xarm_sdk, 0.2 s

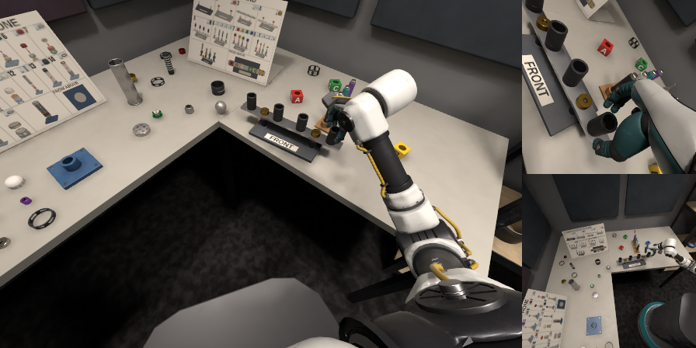R 495 -390 109, 1 0 -100, 96 -27 1, 50, tips 15 14 124, 24 80 126, 7 80 125, -10 40 66, -21 39 59. Base. Head -18 48. Camera 120 -29 542, 55 -20 -81, -31 -95 3
arm.set_servo_cartesian([494.8, -390.4, 109.3, 179.2, -0.2, 74.2])
arm.set_gripper_position(446)
arm.move_thumb(15.4, 14.2, 124.1)
arm.move_index(23.9, 79.6, 125.5)
arm.move_middle(6.5, 79.6, 125.2)
arm.move_ring(-10.1, 40.3, 66.1)
arm.move_little(-21.1, 38.9, 58.6)
base.move(0.0, 0.0, 0.0)
head.move(-18.0, 48.1)

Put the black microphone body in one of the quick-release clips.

arm.set_servo_cartesian([498.6, -390.1, 128.4, 179.2, -0.3, 74.5])
arm.set_gripper_position(445)
arm.move_thumb(15.3, 14.5, 124.1)
arm.move_index(23.8, 79.7, 125.5)
arm.move_middle(6.5, 79.5, 125.2)
arm.move_ring(-10.2, 40.4, 65.8)
arm.move_little(-21.2, 38.9, 59.9)
base.move(0.0, -0.1, 0.0)
